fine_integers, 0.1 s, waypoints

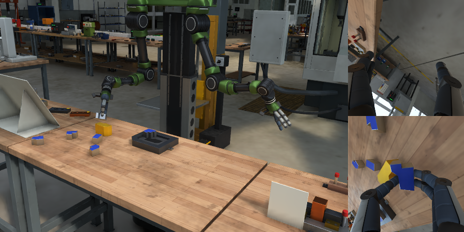R 499 -201 984, 48 15 -86, -69 -54 -48, 24, tips 0 -20 145, 12 21 146, -12 21 147. L 248 825 1026, 19 62 -77, -83 -32 -46, 126, tips 0 75 145, 12 -74 147, -12 -74 147. Base. Camera 1988 1061 1621, -84 -44 -32, -47 88 2
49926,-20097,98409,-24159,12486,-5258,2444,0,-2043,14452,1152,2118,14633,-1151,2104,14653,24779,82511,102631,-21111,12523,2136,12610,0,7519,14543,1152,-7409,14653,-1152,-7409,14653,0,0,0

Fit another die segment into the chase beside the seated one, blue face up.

48517,-13839,99569,-22273,12410,-5869,1010,0,577,13209,1151,-27,13788,-1151,-148,13738,24703,82506,102579,-21209,12534,2116,12610,0,7519,14542,1151,-7410,14652,-1151,-7410,14652,0,0,0
